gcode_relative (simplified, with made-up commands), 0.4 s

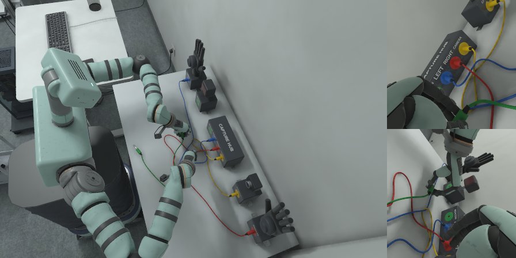R 497 -221 942, 30 -1 -95, 46 88 14, 23, tips 13 22 104, 18 57 105, 3 57 105. L 512 -53 879, 8 4 -100, -95 31 -6, 8, tips 15 -28 104, 17 -50 105, 4 -48 105. Base. Camera 305 -552 1872, 23 45 -86, 94 -33 8

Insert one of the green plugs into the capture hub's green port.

T1 G91 G1 X0.0 Y0.0 Z0.0 A0.0 B0.0 C0.0 S22.5
T2 G91 G1 X24.0 Y0.9 Z-5.4 A2.2 B-1.4 C-24.8 S0.0
T2 M100 (index) 0.2 1.0 0.2
